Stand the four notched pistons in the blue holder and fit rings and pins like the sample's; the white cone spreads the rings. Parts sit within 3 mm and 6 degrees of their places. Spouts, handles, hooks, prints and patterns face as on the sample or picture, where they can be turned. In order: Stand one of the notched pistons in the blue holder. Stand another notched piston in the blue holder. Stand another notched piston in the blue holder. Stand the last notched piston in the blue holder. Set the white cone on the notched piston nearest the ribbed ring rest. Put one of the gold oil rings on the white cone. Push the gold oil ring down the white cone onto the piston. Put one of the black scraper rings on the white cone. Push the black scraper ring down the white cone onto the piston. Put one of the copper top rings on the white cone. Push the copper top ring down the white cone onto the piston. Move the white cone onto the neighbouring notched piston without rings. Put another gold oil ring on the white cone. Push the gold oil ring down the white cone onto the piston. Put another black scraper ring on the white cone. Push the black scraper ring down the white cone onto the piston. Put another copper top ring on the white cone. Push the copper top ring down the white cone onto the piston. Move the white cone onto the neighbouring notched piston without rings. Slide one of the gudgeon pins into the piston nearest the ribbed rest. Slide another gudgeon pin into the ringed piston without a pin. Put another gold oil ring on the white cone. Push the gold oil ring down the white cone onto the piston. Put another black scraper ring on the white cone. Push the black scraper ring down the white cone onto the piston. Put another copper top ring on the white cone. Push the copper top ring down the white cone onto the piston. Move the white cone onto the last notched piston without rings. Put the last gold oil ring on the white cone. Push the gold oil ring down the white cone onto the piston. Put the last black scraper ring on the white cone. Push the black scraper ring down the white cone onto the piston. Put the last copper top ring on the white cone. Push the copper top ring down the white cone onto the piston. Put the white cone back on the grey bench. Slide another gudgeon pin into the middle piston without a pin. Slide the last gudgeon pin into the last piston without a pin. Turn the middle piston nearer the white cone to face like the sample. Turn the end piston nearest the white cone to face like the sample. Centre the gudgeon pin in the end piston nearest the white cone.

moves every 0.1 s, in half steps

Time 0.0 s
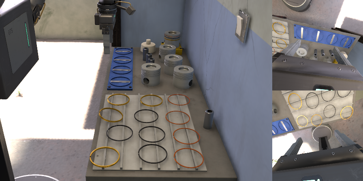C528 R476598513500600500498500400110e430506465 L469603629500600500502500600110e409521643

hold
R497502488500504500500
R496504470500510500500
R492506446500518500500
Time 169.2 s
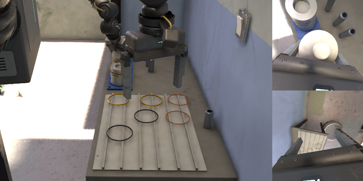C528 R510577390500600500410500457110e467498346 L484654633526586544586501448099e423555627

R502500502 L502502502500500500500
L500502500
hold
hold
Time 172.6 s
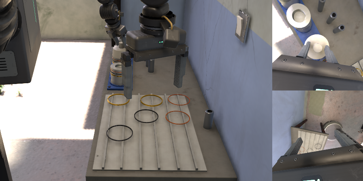C528 R510577390500600500410500457110e467498346 L484639633528591531575500434049e413548630

hold
hold
L500500500500500500465
hold
hold
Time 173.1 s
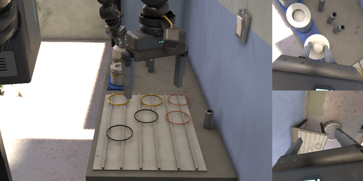C528 R510577390500600500410500457110e467498346 L484640633528591531575500434034e414548630

hold
hold
hold
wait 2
L498478500
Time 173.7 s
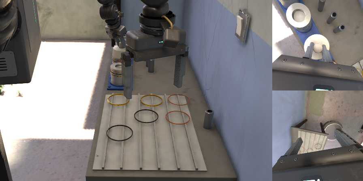C528 R510577390500600500410500457110e467498346 L484639633528591531575500434028e414548630

L499458506
L501458543
L501472580
R498500498 L498486605
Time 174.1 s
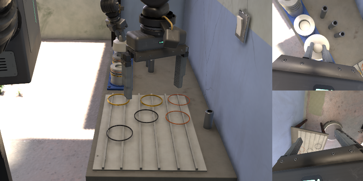C528 R510577390500600500410500457110e467498346 L484633644527591531575500434028e410547630

L502492612
L501494608
L501494598
L500504567
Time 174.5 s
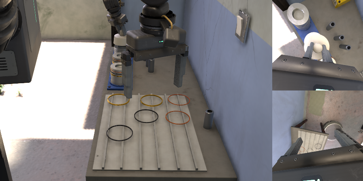C528 R510577391500600500410500457110e467498346 L484633664527591530575500434028e409548631

L499512535e514502497
L499510513e510498498
hold
L500496498
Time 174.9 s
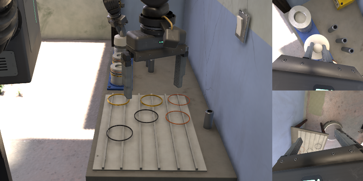C528 R510577390500600500410500457110e467498346 L484636669527591531575500434028e411548630

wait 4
L499494496
hold
hold
hold
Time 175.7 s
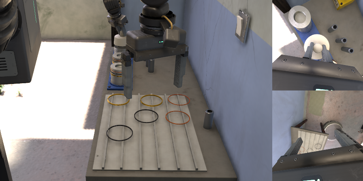C528 R510577390500600500410500457110e467498346 L484635669528591531575500434028e411548630

L498506498
L498516498
L498518500
L500514500
